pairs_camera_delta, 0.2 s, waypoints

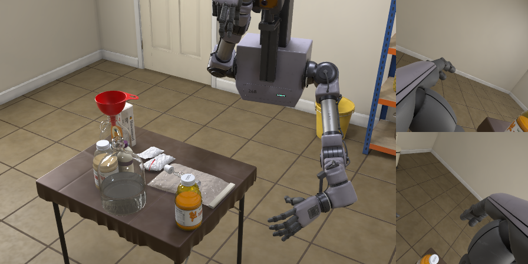R 102 -320 1490, 1 87 50, -34 47 -81, 96, tips 15 -12 123, 26 105 124, 5 106 125, -11 39 67, -27 37 59. L 248 252 1558, -84 15 51, 44 -36 82, 96, tips 15 38 107, 29 -133 104, 5 -133 105, -19 -133 102, -45 -123 84. Base. Camera 1146, -1 -87 -50

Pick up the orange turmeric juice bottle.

R: position x=+0 y=+0 z=+0 thumb thumb_x=+0 thumb_y=+0 thumb_z=+0 ring ring_x=+0 ring_y=+0 ring_z=+0 little little_x=+0 little_y=+0 little_z=+0 | L: position x=-39 y=-6 z=+3 rotation rx=+6.9 ry=-2.0 rz=+5.7 thumb thumb_x=+0 thumb_y=+0 thumb_z=+0 index index_x=+0 index_y=+0 index_z=+0 middle middle_x=+0 middle_y=+0 middle_z=+0 ring ring_x=-1 ring_y=-1 ring_z=+0 little little_x=-1 little_y=-2 little_z=-3 | base forward=+0 left=+0 turn_left=+0.0
